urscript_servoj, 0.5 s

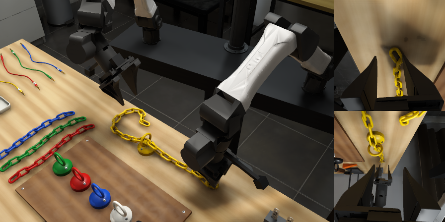R joints 10 19 103 44 47 -62, 422 -149 909, 7 70 -71, -98 18 8, 50. L joints 17 51 69 65 77 -81, 485 173 812, -13 -20 -97, 98 -15 -10, 45. Camera 991 332 1543, -62 -38 -69, -51 86 -2
servoj([0.1705, 0.3275, 1.7960, 0.7617, 0.8246, -1.0858]) # right
rq_move(86) # right
servoj([0.2967, 0.8834, 1.1958, 1.1289, 1.3384, -1.4170]) # left
rq_move(103) # left

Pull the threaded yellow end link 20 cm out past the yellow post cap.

servoj([0.2867, 0.7176, 1.1785, 1.2692, 1.3393, -1.4248]) # left
